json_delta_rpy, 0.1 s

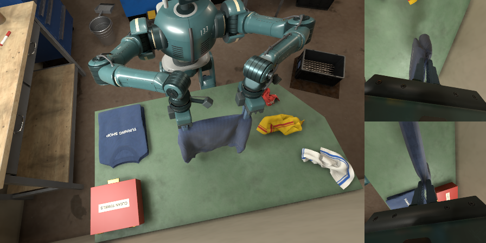R 520 -101 1208, 21 0 -98, 98 -1 21, 7. L 522 125 1208, 20 1 -98, 98 0 20, 7. Base. Camera 770 -105 1843, -39 0 -92, 18 98 -8

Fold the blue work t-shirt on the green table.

{"left": {"grip": 0.06}, "base": {"forward": -7.6, "left": 6.8, "turn_left": -1.6}}
